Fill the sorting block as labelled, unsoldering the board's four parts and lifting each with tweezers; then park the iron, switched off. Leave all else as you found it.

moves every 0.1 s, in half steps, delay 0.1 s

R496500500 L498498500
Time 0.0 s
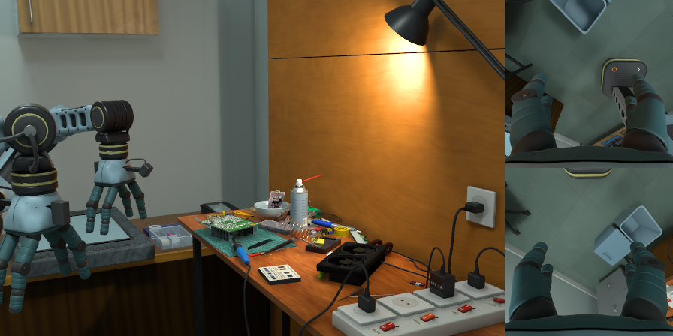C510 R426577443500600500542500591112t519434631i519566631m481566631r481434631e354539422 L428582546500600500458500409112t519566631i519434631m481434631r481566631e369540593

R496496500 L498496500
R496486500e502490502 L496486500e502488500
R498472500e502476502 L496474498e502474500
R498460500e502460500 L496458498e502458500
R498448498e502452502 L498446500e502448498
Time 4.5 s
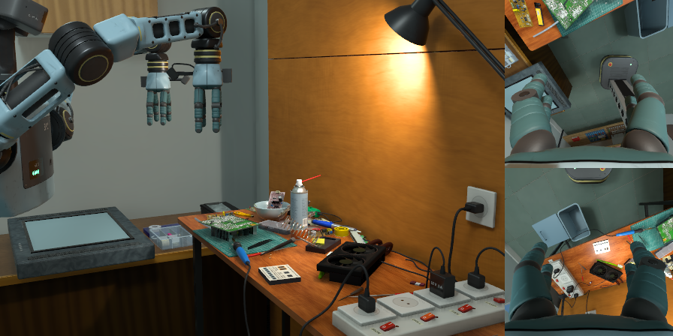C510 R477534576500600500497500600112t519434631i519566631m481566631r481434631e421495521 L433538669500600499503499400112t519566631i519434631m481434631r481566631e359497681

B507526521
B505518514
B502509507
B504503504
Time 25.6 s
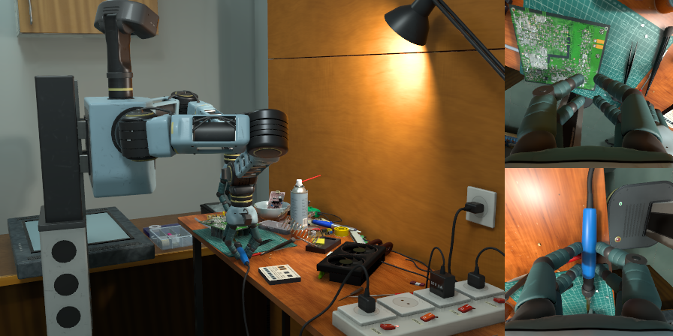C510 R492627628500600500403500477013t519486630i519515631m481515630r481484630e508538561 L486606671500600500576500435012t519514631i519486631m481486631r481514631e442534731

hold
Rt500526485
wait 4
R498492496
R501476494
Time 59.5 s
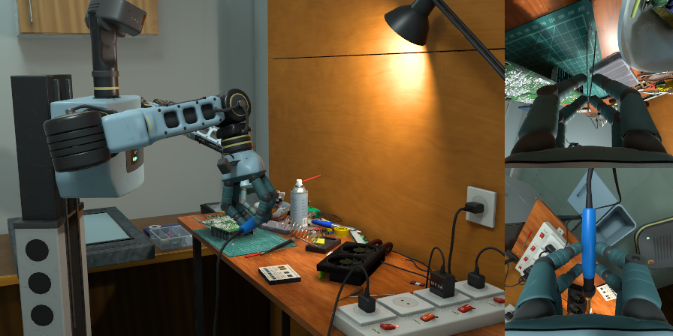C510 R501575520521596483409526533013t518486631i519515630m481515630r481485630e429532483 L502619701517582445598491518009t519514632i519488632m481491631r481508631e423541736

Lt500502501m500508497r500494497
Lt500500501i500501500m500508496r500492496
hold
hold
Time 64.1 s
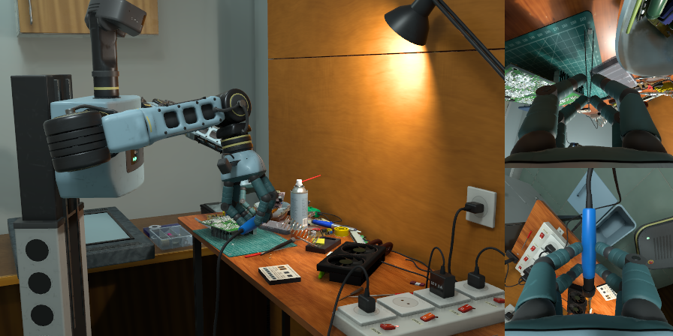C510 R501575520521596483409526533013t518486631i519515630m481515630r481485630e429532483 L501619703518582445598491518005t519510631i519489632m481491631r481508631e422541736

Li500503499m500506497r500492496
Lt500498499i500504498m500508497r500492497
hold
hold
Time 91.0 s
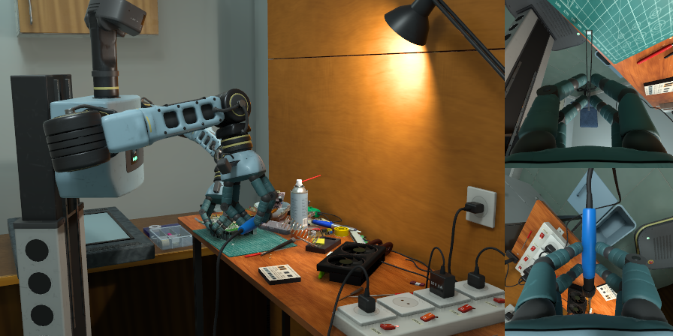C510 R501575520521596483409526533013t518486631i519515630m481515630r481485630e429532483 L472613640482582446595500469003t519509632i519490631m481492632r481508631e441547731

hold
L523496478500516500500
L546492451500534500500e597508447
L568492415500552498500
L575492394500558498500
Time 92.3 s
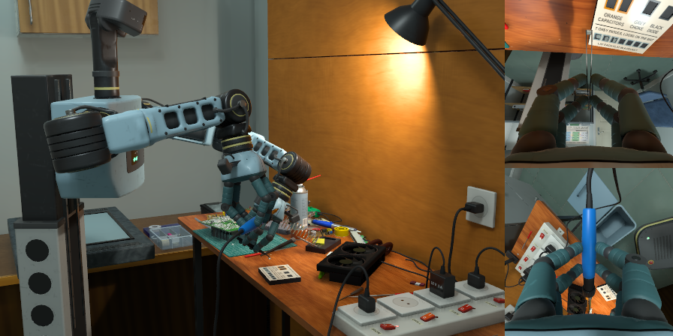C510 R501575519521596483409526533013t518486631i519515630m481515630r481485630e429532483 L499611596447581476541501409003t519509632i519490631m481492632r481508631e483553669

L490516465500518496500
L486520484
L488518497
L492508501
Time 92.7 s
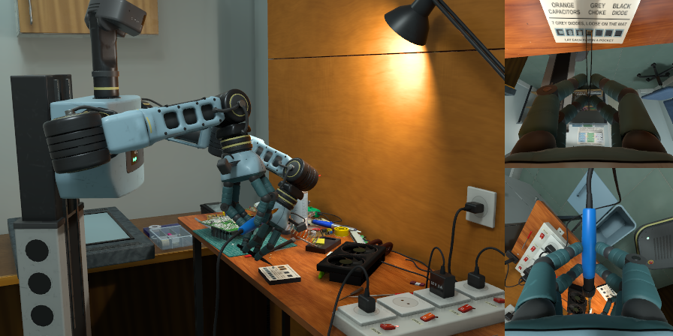C510 R501575519521596483409526533013t518486631i519515630m481515630r481485630e429532483 L499614587445582484528501404003t519509632i519490631m481492632r481508631e481553653

hold
hold
hold
L494504501498498500500
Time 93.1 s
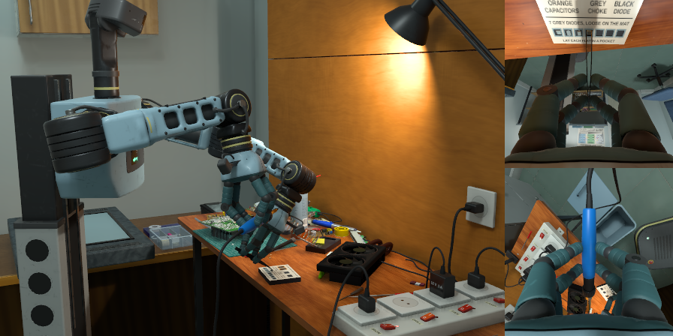C510 R501575519521596483409526533013t518486631i519515630m481515630r481485630e429532483 L498615587445582484528500404003t519509632i519490631m481492632r481508631e481554654

L490508501
L490510501
L490508501
L494506501
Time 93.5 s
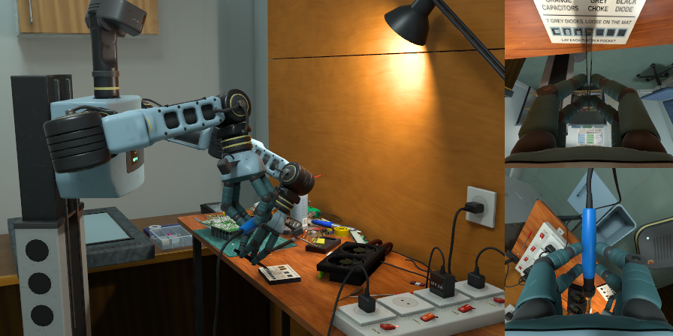C510 R501575519521596483409526533013t518486631i519515630m481515630r481485630e429532483 L497616587445582483529500404003t519509632i519490631m481492632r481508631e481555655

hold
L498500502
hold
hold
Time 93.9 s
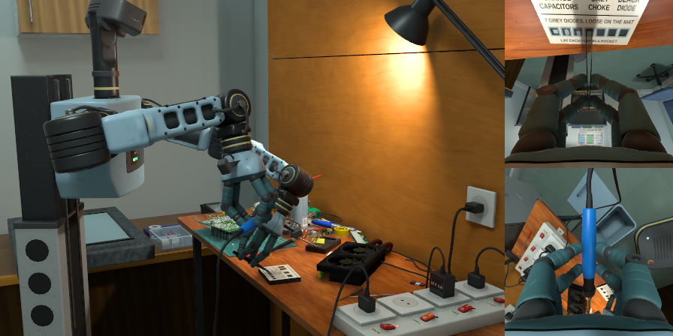C510 R501575519521596483409526533013t518486631i519515630m481515630r481485630e429532483 L497617586445582483529500404003t519509632i519490631m481492632r481508631e481555655

hold
hold
L498498504
hold
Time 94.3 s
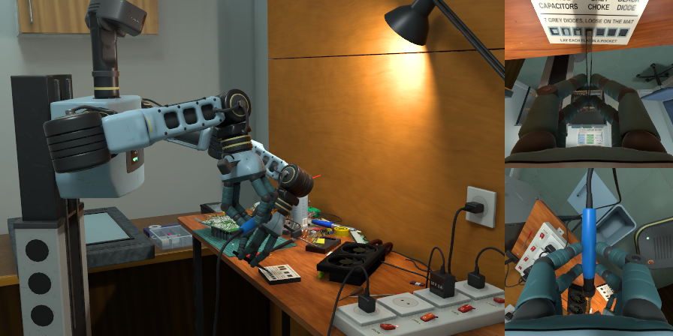C510 R501575519521596483409526533013t518486631i519515630m481515630r481485630e429532483 L496617586445582483529500404003t519509632i519490631m481492632r481508631e481555655

hold
Rt501523489i499460472m499461474r499539470
hold
hold
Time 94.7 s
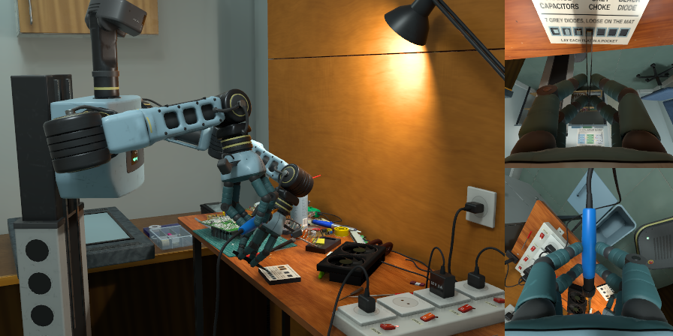C510 R501575519521596483409526533013t519486631i519515630m481515630r481485630e429532483 L496617587445582483529500404003t519509632i519490631m481492632r481508631e481555655

Lt500506499i500496500m500501498r500498498
Lt500505498i500496499
Lt500505498r500497498
Lt500504500i500498500m500503498r500495497
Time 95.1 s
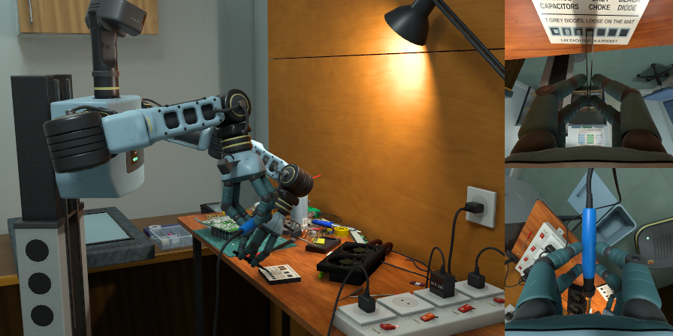C510 R501575519521596483409526533013t519486631i519515630m481515630r481485630e429532483 L496617587445582483529500404008t519513631i519488631m481491631r481509631e481555655

Lt500502502i500500501m500506498r500493497
Lt500500502m500508497r500492497
hold
hold
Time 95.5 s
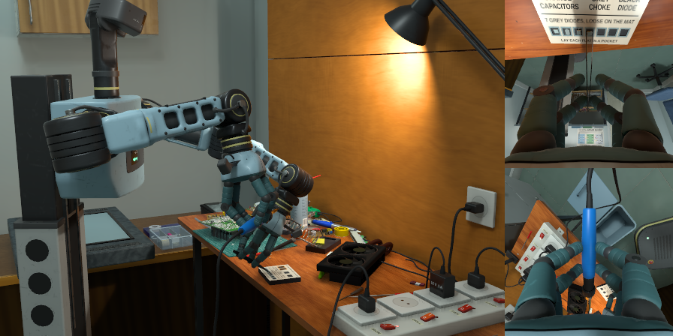C510 R501575519521596483409526533013t519486631i519515630m481515630r481485630e429532483 L496617587445582483529500404013t519516632i519487631m481491631r481508630e481555655

Lm500503500r500498500
Lm500505499r500497499
Lm500506499r500496499
Lm500508497r500494498
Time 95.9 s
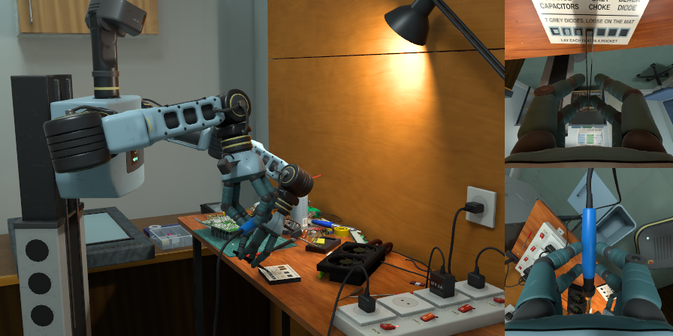C510 R501575519521596483409526533013t519486631i519515630m481515630r481485630e429532483 L496617587445582483529500404012t519515632i519487631m481491631r481508631e481555655

Lr500492497
L498496502
L505484505
L513472508
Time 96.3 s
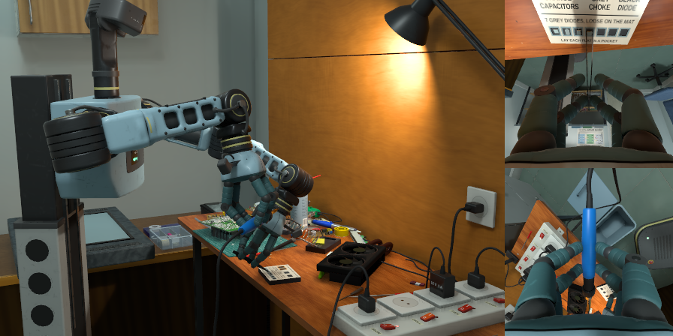C510 R501575519521596483409526533013t519486631i519515630m481515630r481485630e429532483 L496617587445582483529500404012t519515632i519487631m481492631r481508631e481555655

L513458512500504500500
L504454521502508500500
L489460557504516498500
L481472596506524497500
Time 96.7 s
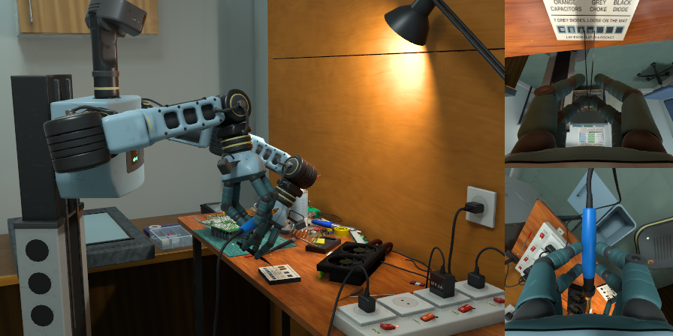C510 R501575519521596483409526533013t519486631i519515630m481515630r481485630e429532483 L499611588445582484527500404012t519515632i519487631m481492631r481508631e482552656

L483486629509528495500
L491494642509530495500
L503500647511532495500e496476588
L509502646510532497500
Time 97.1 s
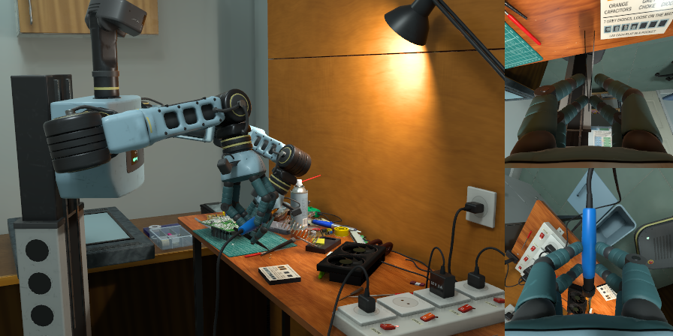C510 R501575520521596483409526533013t519486631i519515630m481515630r481485630e429532483 L497607608447584496512503401012t519515632i519487631m481492631r481508631e483549672

L515506647511532495500
L517508647511532495500
L521512647509532495500
L523514644509532495500
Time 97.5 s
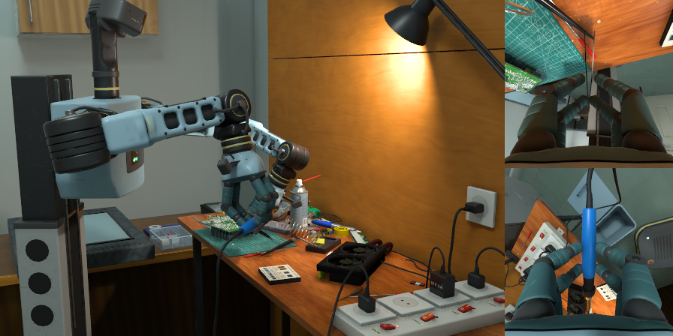C510 R501575519521596483409526533013t519486631i519515630m481515630r481485630e428532483 L499608633450586510494508401012t519515632i519487631m481492631r481508631e481545687

L529518634509528495500
L530520620507526493500
L529522596507520495500
L526520571504516496500
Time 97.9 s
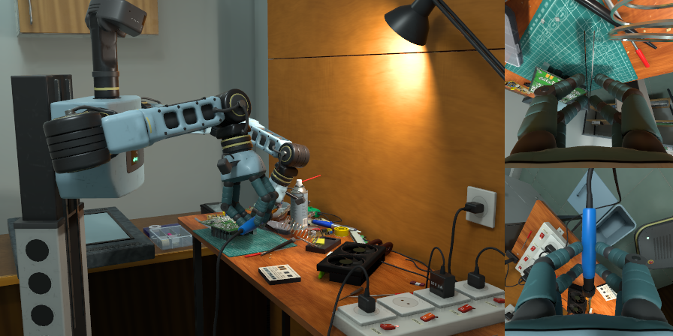C510 R501575520521596483409526533013t519486631i519515630m481515630r481485630e428532483 L505611657456587522477513403012t519515632i519487631m481492631r481508631e477544698

L517514542
L508508519502506498500
hold
hold
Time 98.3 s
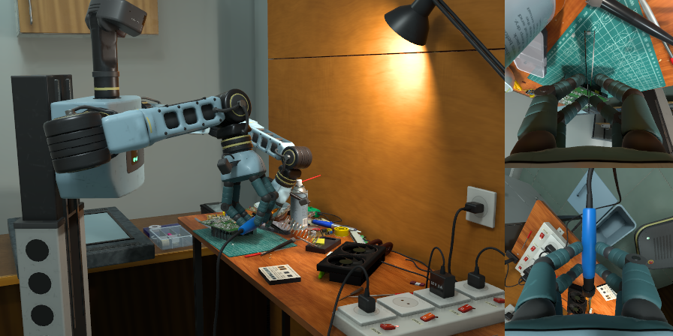C510 R501575520521596483409526533013t519486631i519515630m481515630r481485630e428532483 L509614666459587526471515406012t519515632i519487631m481492631r481508631e476544700

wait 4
L498500500
hold
hold
hold
L492514503500494498500
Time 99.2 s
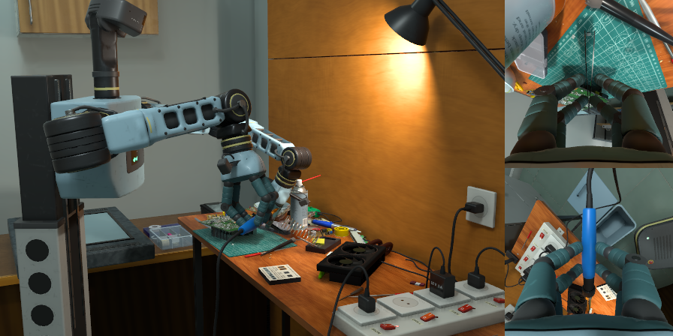C510 R501575520521596483409526533013t519486631i519515630m481515630r481485630e428532483 L509614666459587527470515406012t519515632i519487631m481492631r481508631e476544700

L483528506500490498500
L479534508500488500500
L481530508
L487518507
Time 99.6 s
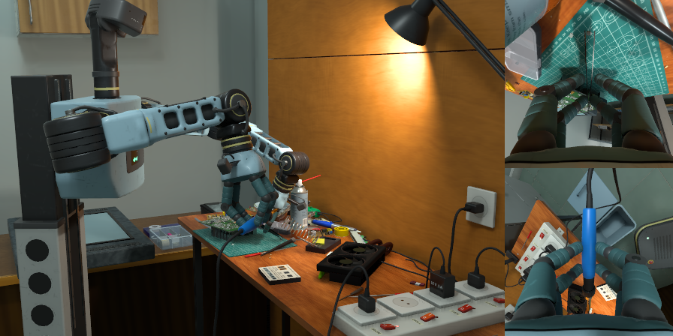C510 R501575520521596483409526533013t519486631i519515630m481515630r481485630e428532483 L506619667458587525475516404012t519515632i519487631m481492631r481508631e475546701

hold
hold
hold
Lt500494499i500503499m500502498r500497498
Li500503500r500496498
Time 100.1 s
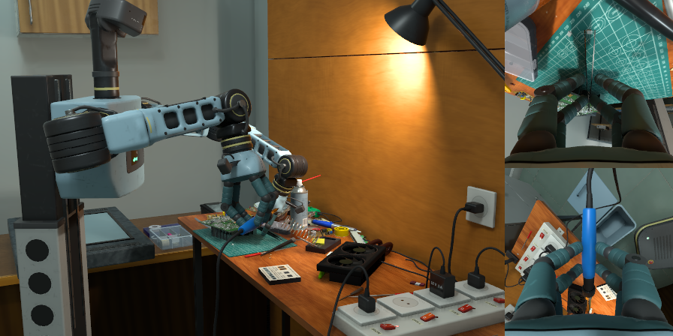C510 R501575520521596483409526533013t519486631i519515630m481515630r481485630e428532483 L505621668458587525476516404012t519515632i519487631m481492631r481508631e475547702

Lr500495497
Li500502500m500505497r500493497
Lt500498500i500503500m500508497r500492497
Lt500498500i500504499r500492497
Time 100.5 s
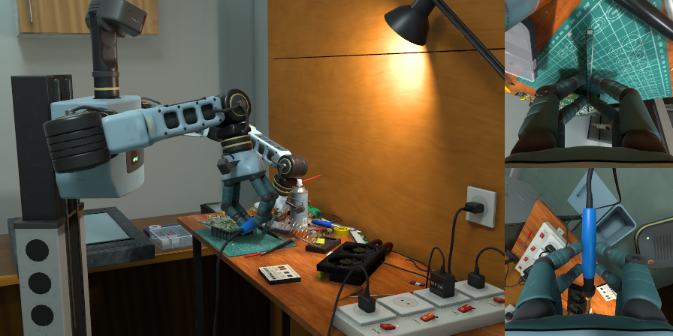C510 R501575520521596483409526533013t519486631i519515630m481515630r481485630e428532483 L505621668458587525476516404004t519510631i519489631m481491631r481507630e475547702

hold
hold
hold
L502478496
L505460493
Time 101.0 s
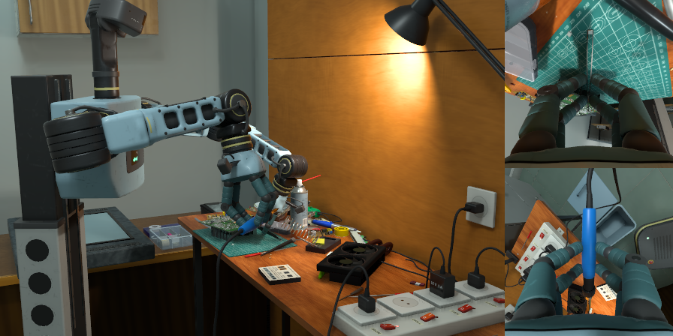C510 R501575520521596483409526533013t519486631i519515630m481515630r481485630e428532483 L505621668458587525476516404003t519510632i519490632m481491631r481507630e475547702

Rt499523489 L505462493
hold
hold
hold
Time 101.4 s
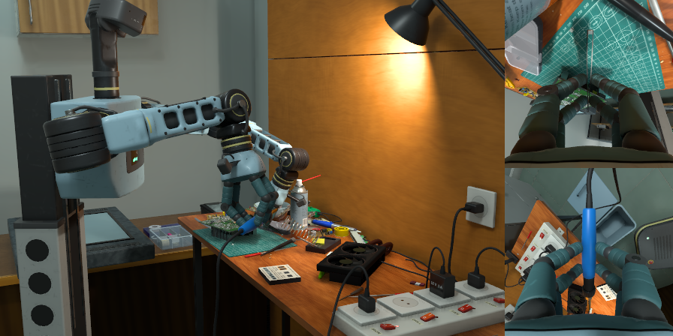C510 R501575519521596483409526533013t518486631i519515630m481515630r481485630e428532483 L506615666458587525476516404003t519510632i519490632m481491631r481507630e475545702

L487482474498494500500
L474466443496488500500e507486489
L467458406494482499500e517486472
L467462383494480501500
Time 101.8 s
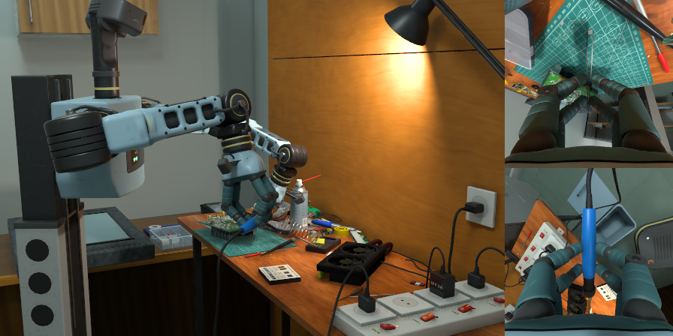C510 R501575520521596483409526533013t518486631i519515630m481515630r481485630e428532483 L504612660457588522480514403003t519510632i519490632m481491631r481507630e475544701

L471470370494478501500
L475476366492476501500
L478482362492474501500
L480488361490474501500
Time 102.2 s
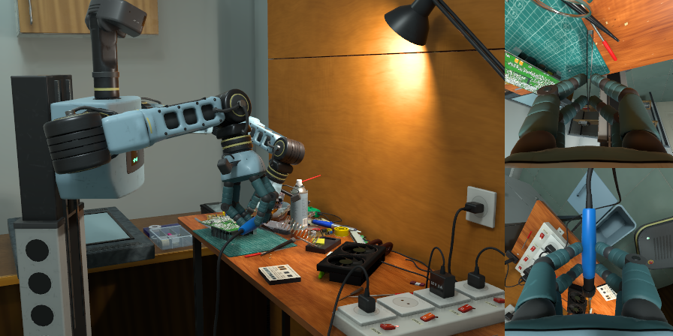C510 R501575519521596483409526533013t518486631i519515630m481515630r481485630e429532483 L499607637455588513493511401003t519510632i519490632m481491631r481507630e479543693

L482492361490474501500
L486496359490474499500
L488500360490472499500
L492506360490472499500
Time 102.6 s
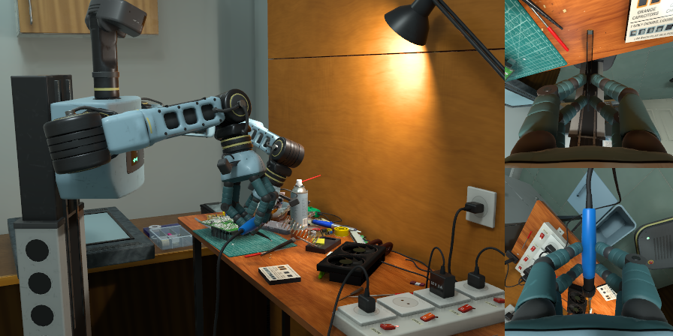C510 R501575519521596483409526533013t518486631i519515630m481515630r481485630e429532483 L497605612453588502508506401003t519510632i519490632m481491631r481507630e483545678

L499516369490474499500
L506526382492476497500
L510536413492480497500
L510544445494484497500
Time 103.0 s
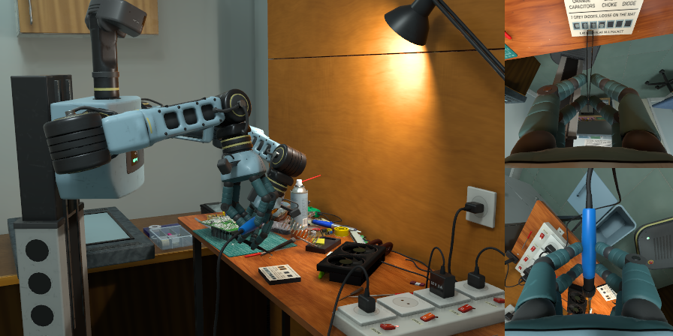C510 R501575519521596483409526533013t518486631i519515630m481515630r481485630e429532483 L497609589454588491523502403003t519510632i519490632m481491631r481507630e483548661

L503544474
L495536489
L492522497
hold
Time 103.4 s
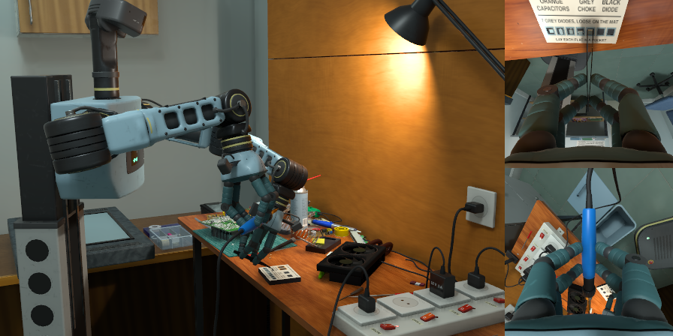C510 R501575520521596483409526533013t518486631i519515630m481515630r481485630e429532483 L497616584454588487528501404003t519510632i519490632m481491631r481507630e481552654

hold
hold
L494504501498500498500
L492510501
L490512501
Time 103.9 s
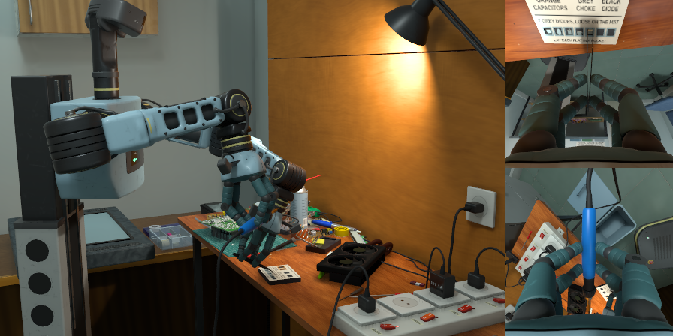C510 R501575519521596483409526533013t518486631i519515630m481515630r481485630e429532483 L497617583455588487528500404003t519510632i519490632m481491631r481507630e481553655

L492510501
L494506501
hold
hold
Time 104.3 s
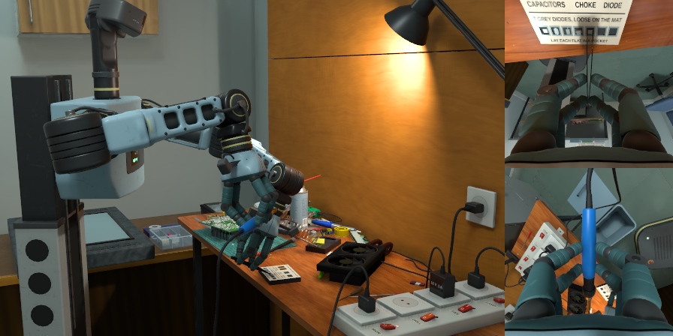C510 R501575519521596483409526533013t518486631i519515630m481515630r481485630e429532483 L496619583456589487528500404003t519510632i519490632m481491631r481507630e481554655

hold
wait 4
Lt500506499i500495500m500505498r500498499
Lt500505499i500496500m500507498r500497499
Lt500505498i500496499r500496498
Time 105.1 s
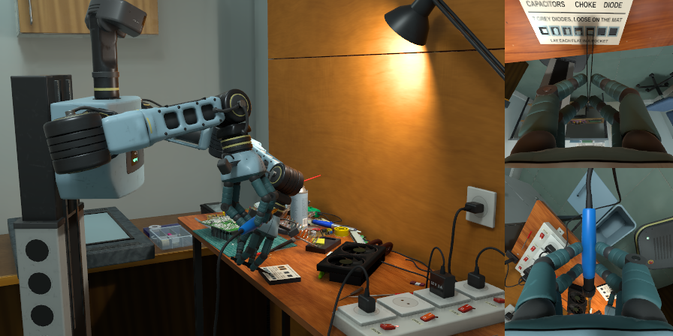C510 R501575519521596483409526533013t518486631i519515630m481515630r481485630e429532483 L496619583456589487528500404007t519512631i519489631m481491631r481508631e481554655

Lt500504500i500498500m500507497r500494497
Lt500502501i500500501m500508496r500492496
Lt500500501i500501500
hold
hold
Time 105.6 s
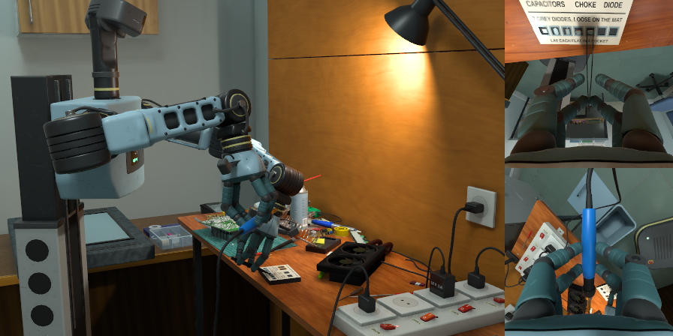C510 R501575519521596483409526533013t518486631i519515630m481515630r481485630e429532483 L496619583456589487528500404012t519516631i519487631m481492631r481508630e481554655

hold
L504484504
L509470507
L509454511498498500500
L502450520498494498500
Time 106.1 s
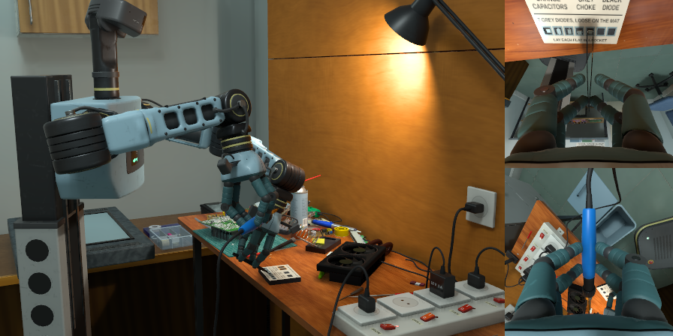C510 R501575519521596483409526533013t518486631i519515630m481515630r481485630e429532483 L497616584456589486528499404012t519515631i519487631m481492631r481508630e481553655

L489458557499484494500e512472590
L478472598499476490500e506470640
L479486630497470488500
L487496645497470488500
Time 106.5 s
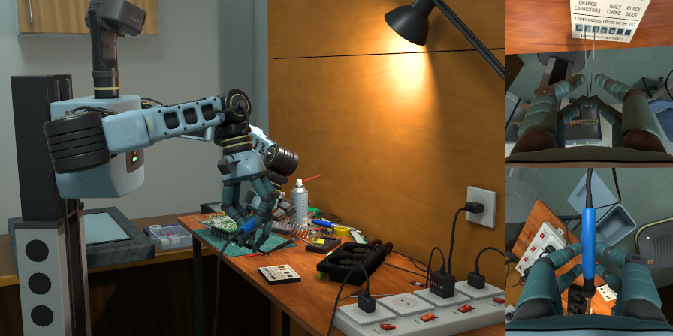C510 R501575519521596483409526533013t518486631i519515630m481515630r481485630e429532483 L496609594462591481538497408012t519515631i519487631m481492631r481508630e483548669

L499502649499468488500
L507506648501468488500
L513510647501468488500
L519512647501468488500
